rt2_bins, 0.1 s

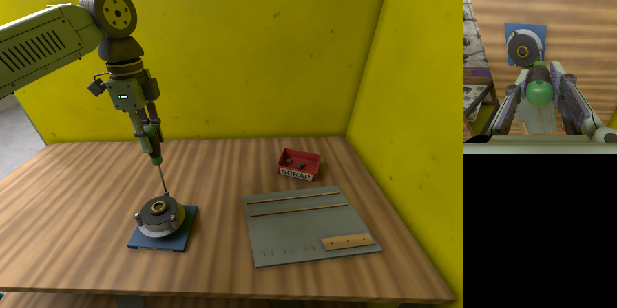R 696 167 251, 0 0 -100, 96 27 0, 31. Base. Camera 359 -165 511, 75 30 -58, 33 -94 -6

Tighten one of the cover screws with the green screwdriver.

0 129 128 125 128 128 129 209 128 128 128
